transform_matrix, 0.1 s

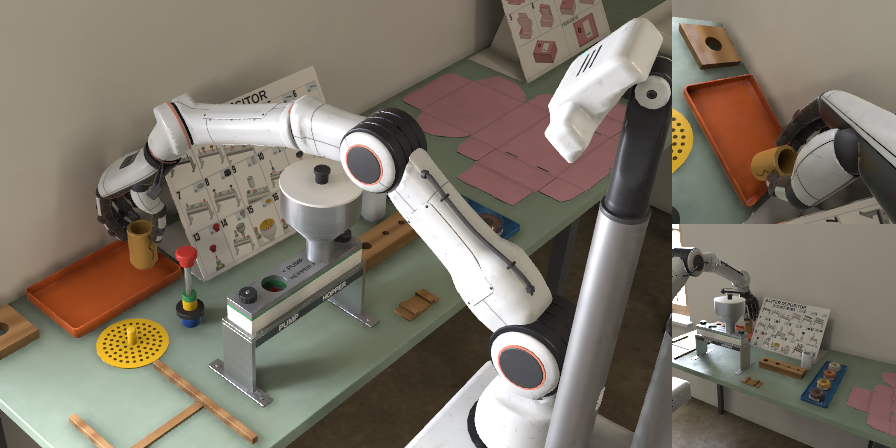R 853 43 116, -3 -18 -98, 93 36 -10, 43, tips 22 37 176, 30 100 178, 6 102 178, -18 96 173, -39 99 155. Base. Camera -334 1040 1276, 48 -65 -60, -79 -61 3
matrix: -0.369 0.929 -0.031 0.853 0.915 0.358 -0.185 0.043 -0.160 -0.096 -0.982 0.116; gripper: 0.043; thumb: 0.022 0.037 0.176; index: 0.030 0.100 0.178; middle: 0.006 0.102 0.178; ring: -0.018 0.096 0.173; little: -0.039 0.099 0.155
base: 0.000 0.000 0.000

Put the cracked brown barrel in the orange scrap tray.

matrix: -0.369 0.929 -0.030 0.854 0.915 0.358 -0.184 0.041 -0.160 -0.096 -0.982 0.099; gripper: 0.028; thumb: 0.023 0.062 0.169; index: 0.029 0.084 0.174; middle: 0.007 0.091 0.175
